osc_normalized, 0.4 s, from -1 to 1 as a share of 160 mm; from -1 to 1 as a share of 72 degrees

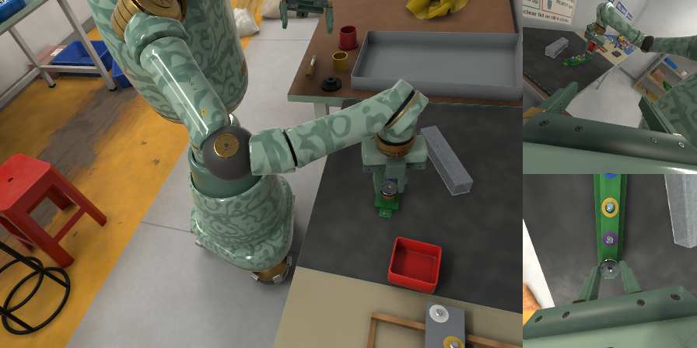R 499 -381 50, 0 0 -100, 100 2 0, 35. L 335 48 199, 6 -96 -28, -94 -15 31, 110. Base. Camera 398 -884 682, -20 64 -74, 98 10 -18

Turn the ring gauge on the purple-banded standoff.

[0.002, -0.002, 0.000, 0.007, 0.000, 0.666, 0.55, 0.000, 0.000, 0.000, 0.000, 0.000, 0.000, -1.00, 0.000, 0.000, 0.000]
